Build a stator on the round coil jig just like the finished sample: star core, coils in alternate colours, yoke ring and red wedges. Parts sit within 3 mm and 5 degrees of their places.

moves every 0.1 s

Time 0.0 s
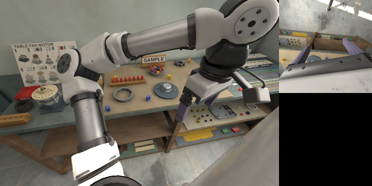C542 R541567304500600499413500450110e459542320 E470543

hold
B500499500
B501497499
B502493497
B504489495
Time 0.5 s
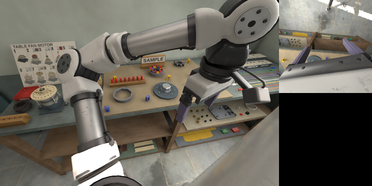C542 R541567304500600499413500450110e460542320 E470543

B505485494
B505482493
B506479492
B507476490
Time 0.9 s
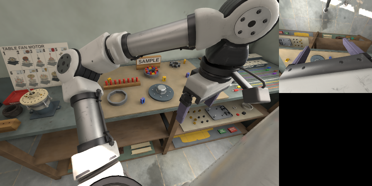C542 R541567304500600499413500450110e459542320 E470543

B508472489
B509469488
B510467487
B511465486
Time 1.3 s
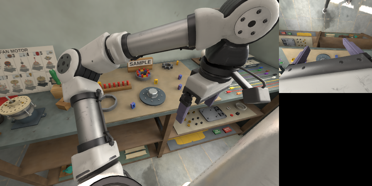C542 R541567304500600499413500450110e459542320 E470543

B511463485
B511460484
B512459483
B513457483
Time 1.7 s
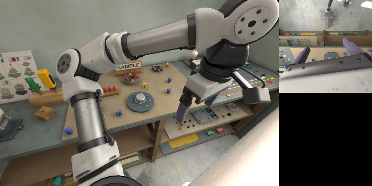C542 R541567304500600499413500450110e459542320 E470543

B513456483
B513455483
B513455482
B513455481
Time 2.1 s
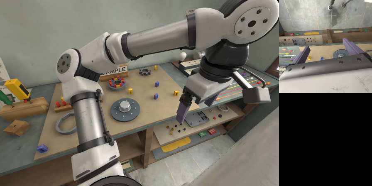C542 R541567304500600499413500450110e459542320 E470543

B513454481
B513454482
B513455483
B513456483
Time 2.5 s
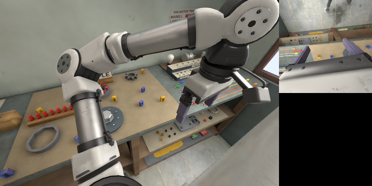C542 R541567304500600499413500450110e459542320 E470543

B512458483
B512459483
B512460484
B511462485
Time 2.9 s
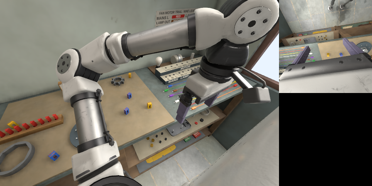C542 R541567304500600499413500450110e459542320 E470543

B510465486
B510467487
B509470488
B508473489
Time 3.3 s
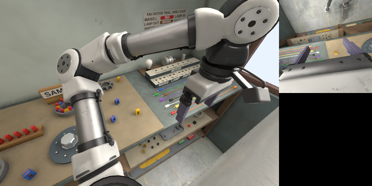C542 R541567304500600499413500450110e459542320 E470543

B507476490
B506478491
B505482493
B505486495
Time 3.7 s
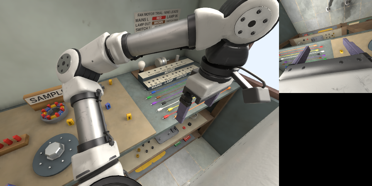C542 R541567304500600499413500450110e459542320 E470543

B504489496
B502492497
hold
hold
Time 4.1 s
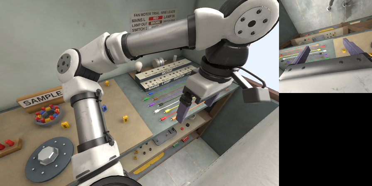C542 R541567304500600499413500450110e459542320 E470543

hold
hold
hold
hold
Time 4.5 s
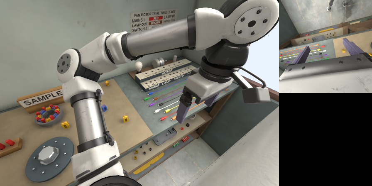C542 R541567304500600499413500450110e459542320 E470543

hold
R497501503
R492503506
R483507513e481509495
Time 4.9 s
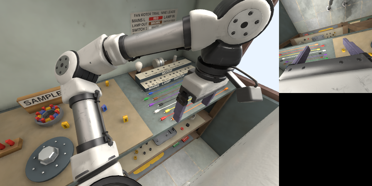C542 R539568306500600500413500450110e458543320 E470543

R475511521e468506486
R466515529e457503476
R459518535e454506472
R454520537500501500500e456509470
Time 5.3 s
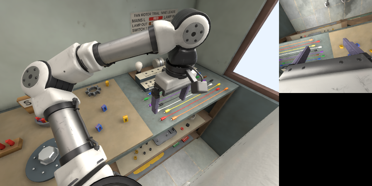C542 R523575319501600499413500450110e441546311 E470543

R453520538e460506467
R453520539e466508470
R453519539e473505472
R453520539e477504474
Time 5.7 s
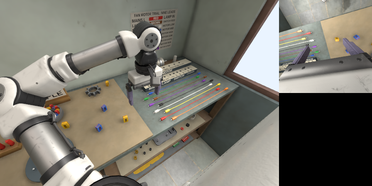C542 R503584335501600499413500451110e426549298 E470543

R453520539501501501500e482511482
R453519539e486506483
R453519540e489502485
R453519539e492506491
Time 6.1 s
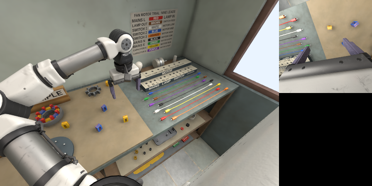C542 R483593351501600499412500452110e420552291 E470543

R453520539
R453520540501501500500
R454519540
R454519540
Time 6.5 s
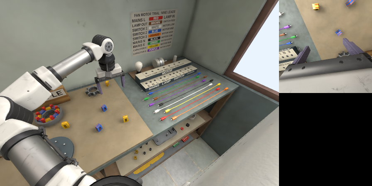C542 R462601367501600499412500453110e418558291 E470543

R454519540501500501500
R453519541
R454519541
R454519540502501501500
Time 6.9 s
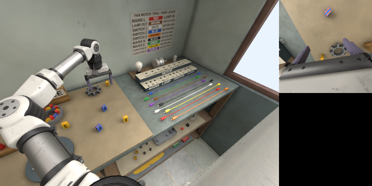C542 R442610384501600499412500453110e420564297 E470543

R455520540
R457522537
R462522534
R472521527
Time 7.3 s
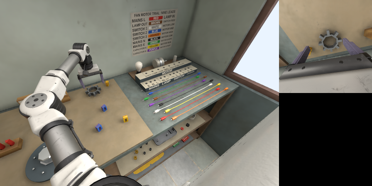C542 R426619397501600499411501454110e428569307 E470543

R481519519
R490514511
R497509506501500501500
R500504503
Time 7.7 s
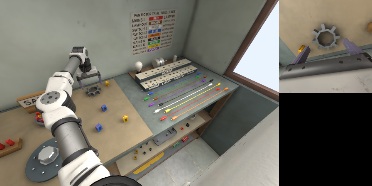C542 R420626402500600500411500454110e433572313 E470543

hold
hold
hold
hold
R501502499
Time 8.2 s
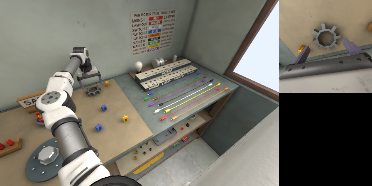C542 R420626402500600500411500454110e433572313 E470543

R501506497
R500512496500501500500
R499516495
R500519496500501500500
